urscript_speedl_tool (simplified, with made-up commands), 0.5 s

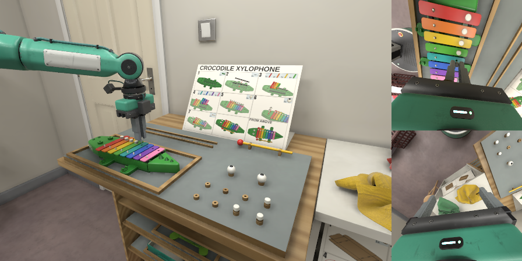R 317 55 214, 0 100 0, -57 0 82, 110. L -182 250 619, 0 100 0, 53 0 85, 10. Base. Camera 336, -1 36 93, 100 4 0

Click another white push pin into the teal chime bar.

right: speedl(in_tool([0.000, 0.000, 0.000, 0.00, 0.00, 0.00]), a=5)
right: rq_move(0)
left: speedl(in_tool([-0.002, -0.002, 0.007, 0.00, 0.00, 0.00]), a=5)
left: rq_move(255)
set_base([0.000, 0.000, 0.000])
